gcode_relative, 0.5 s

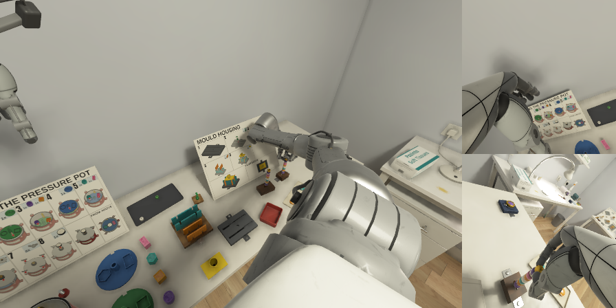R 349 -804 121, -4 -2 -100, -93 -37 4, 2, tips 18 38 122, 19 64 124, 7 48 68, -11 47 60. L 596 -83 604, 0 0 -100, -100 0 0, 104, tips 9 10 133, 25 -112 135, 6 -113 135, -11 -113 131. Base. Camera 110 -70 803, 46 -59 -66, -78 -62 0

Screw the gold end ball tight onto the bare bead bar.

T1 G91 G1 X-0.8 Y-0.4 Z0.2 A0.0 B0.2 C-0.8 S5.2
T1 M100 (thumb) -0.8 -8.0 1.7
T1 M100 (index) -0.7 7.9 2.3
T1 M100 (middle) 0.0 -0.9 -0.1
T2 G91 G1 X-1.0 Y0.1 Z0.4
